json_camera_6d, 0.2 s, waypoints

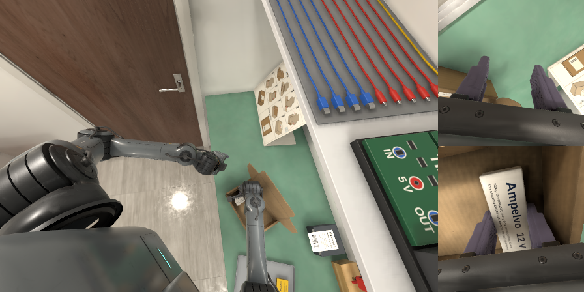R 134 259 925, 0 39 92, -50 -79 34, 43. L 15 77 847, 30 6 95, 48 -87 -9, 59. Base. Camera 970, 0 -39 -92
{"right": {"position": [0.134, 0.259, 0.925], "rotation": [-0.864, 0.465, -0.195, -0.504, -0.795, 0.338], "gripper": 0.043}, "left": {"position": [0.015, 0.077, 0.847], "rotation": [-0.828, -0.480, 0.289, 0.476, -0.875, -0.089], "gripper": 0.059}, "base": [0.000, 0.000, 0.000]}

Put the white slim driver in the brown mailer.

{"right": {"position": [0.133, 0.259, 0.926], "rotation": [-0.863, 0.467, -0.195, -0.506, -0.795, 0.336], "gripper": 0.058}, "left": {"position": [0.015, 0.077, 0.847], "rotation": [-0.828, -0.480, 0.289, 0.476, -0.875, -0.089], "gripper": 0.059}, "base": [0.000, 0.000, 0.000]}
